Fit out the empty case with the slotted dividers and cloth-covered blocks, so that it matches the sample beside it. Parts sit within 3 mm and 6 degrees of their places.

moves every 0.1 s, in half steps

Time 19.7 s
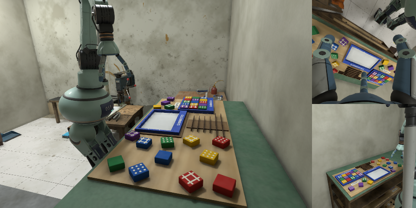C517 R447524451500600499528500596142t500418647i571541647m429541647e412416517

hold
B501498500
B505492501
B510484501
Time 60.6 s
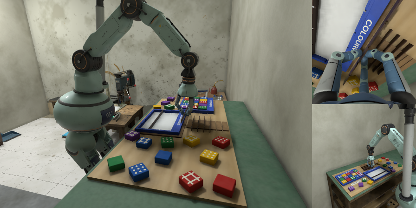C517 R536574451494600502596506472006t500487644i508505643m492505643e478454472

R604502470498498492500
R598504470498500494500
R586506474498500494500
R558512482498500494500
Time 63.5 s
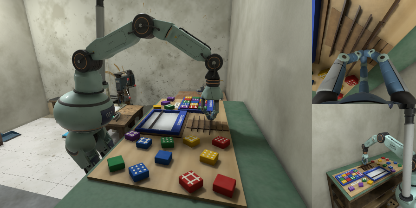C517 R561576444500600500596500472000t500493647i506503647m494503647e488473469

R452494514504500500500t500512493i484491489m516491489
R426496522506500500500t500513492i483490488m517490488
R408498526506500500500t500514492i482490487m518490487
R402498530508500500500t500514492i481489487m519489487
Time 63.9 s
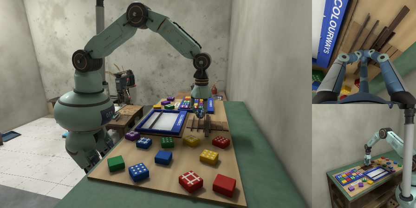C517 R546575448500600503596500472000t500493646i506503647m494503647e481460470

R400498530508500500500t500515492i480489486m520489486
R398500530508500500500t500516491i479488485m521488485
R400500530508500502500t500510495i486492491m514492491
R404502530508500502500t500503498i495497497m505497497
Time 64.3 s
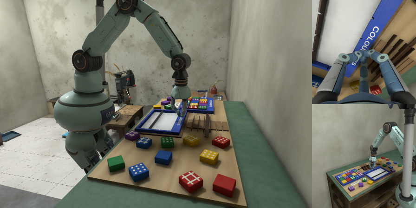C517 R524575455501600509596501472000t500493647i506503647m494503647e471447471

R414504526506500502500t500502498i496497497
R434512520504500502500m505497497
R464520510504500502500m505497497
R488520504
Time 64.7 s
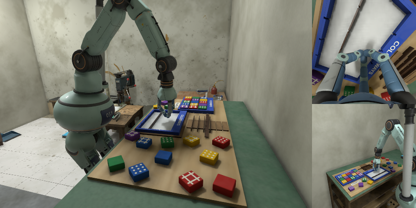C517 R510578459501599512596503472000t500492646i507503647m494503647e467442471

R498512500
hold
hold
hold
